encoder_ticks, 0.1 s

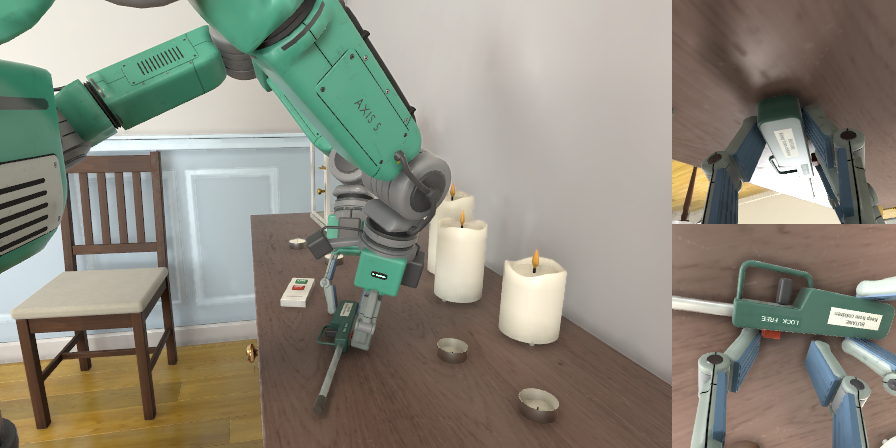R joints 121 -12 32 74 -5 -50 46, 519 45 20, -16 26 -95, 29 94 21, 37. L joints 122 19 36 97 -25 -39 -77, 504 116 17, -11 -41 -91, 97 -25 0, 30. Torso joints 227. Camera 443 -491 298, 7 97 -25, 100 -7 0
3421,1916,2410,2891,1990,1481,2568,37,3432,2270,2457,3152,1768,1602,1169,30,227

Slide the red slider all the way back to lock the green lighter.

3414,1905,2411,2873,1993,1475,2573,37,3431,2270,2457,3152,1768,1602,1169,18,227
